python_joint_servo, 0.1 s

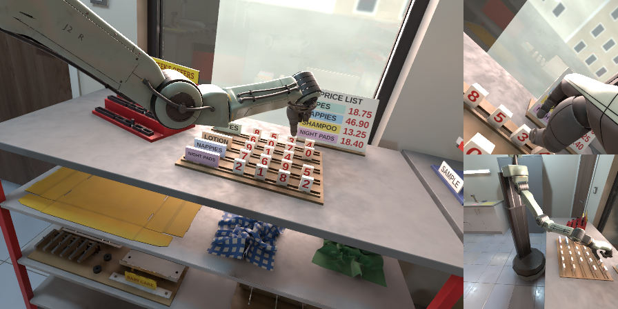R joints 6 47 53 41 -58 -59, 893 51 937, 34 12 -93, 69 64 34, 11, tips 19 35 149, 20 78 150, 8 52 89, -13 49 80. Torso joints 624. Base. Camera 173 -541 1269, 55 70 -46, 82 -56 14
arm.servo_j([0.106, 0.822, 0.924, 0.710, -1.015, -1.029])
arm.gripper.move(0.011)
arm.move_thumb(0.019, 0.035, 0.149)
arm.move_index(0.020, 0.078, 0.150)
arm.move_middle(0.008, 0.052, 0.089)
arm.move_ring(-0.013, 0.049, 0.080)
torso.move(0.624)
base.move(0.000, 0.000, 0.000)

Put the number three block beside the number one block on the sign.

arm.servo_j([0.104, 0.821, 0.907, 0.715, -0.999, -1.042])
